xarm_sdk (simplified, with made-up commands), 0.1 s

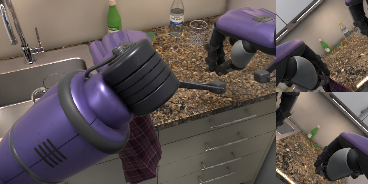R 678 -136 235, 35 2 -94, 91 22 34, 0, tips 27 75 217, 42 92 219, 11 90 218, -18 75 98, -39 73 89. L 655 118 237, 35 3 -94, -94 5 -35, 0, tips 26 -69 219, 42 -90 219, 11 -90 219, -18 -75 98, -39 -73 89. Camera 113 202 713, 73 -13 -67, -21 -98 -4
right.set_servo_cartesian([678.0, -135.6, 235.2, 159.9, 3.2, 102.6])
right.set_gripper_position(0)
right.move_thumb(27.3, 75.2, 217.0)
right.move_index(41.7, 91.9, 219.0)
right.move_middle(10.7, 89.6, 218.4)
right.move_ring(-17.8, 74.7, 97.8)
right.move_little(-38.8, 73.3, 89.0)
left.set_servo_cartesian([655.3, 118.2, 236.8, -159.6, 2.5, -92.3])
left.set_gripper_position(0)
left.move_thumb(25.8, -68.7, 218.5)
left.move_index(42.4, -90.0, 219.5)
left.move_middle(11.5, -90.3, 219.4)
left.move_ring(-17.7, -75.1, 98.2)
left.move_little(-38.7, -73.2, 88.8)

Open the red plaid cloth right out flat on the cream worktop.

right.set_servo_cartesian([677.2, -136.0, 228.0, 160.4, 3.0, 102.8])
right.move_thumb(27.3, 75.2, 216.0)
right.move_index(41.7, 92.9, 219.0)
right.move_middle(10.7, 90.6, 218.4)
right.move_ring(-17.8, 75.7, 96.8)
right.move_little(-38.8, 73.3, 88.0)
left.set_servo_cartesian([654.7, 117.6, 230.0, -160.2, 2.5, -92.5])
left.move_thumb(27.8, -90.2, 211.5)
left.move_index(39.4, -80.2, 215.7)
left.move_middle(10.4, -80.5, 214.6)
left.move_ring(-18.1, -75.6, 97.9)
left.move_little(-37.7, -72.8, 89.0)
